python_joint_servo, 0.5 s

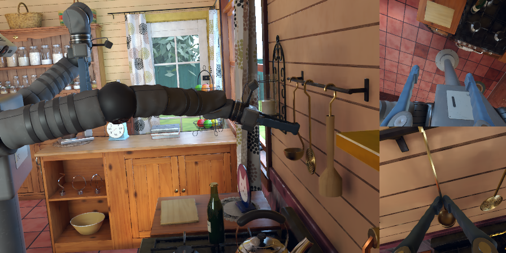R joints 103 14 -117 53 -153 58 -107, 910 -208 1153, 90 -27 -34, -30 -95 -3, 2. L joints 126 38 -73 114 -101 141 -150, 312 136 1288, 0 0 -100, -6 -100 0, 124. Camera 366 -1252 1382, 21 96 -18, 97 -22 -7
right.servo_j([1.802, 0.241, -2.040, 0.926, -2.675, 1.011, -1.865])
right.gripper.move(0.002)
left.servo_j([2.199, 0.658, -1.279, 1.990, -1.754, 2.469, -2.611])
left.gripper.move(0.124)

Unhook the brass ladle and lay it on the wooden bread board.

right.servo_j([1.829, 0.228, -2.013, 0.879, -2.549, 1.019, -1.998])
right.gripper.move(0.000)
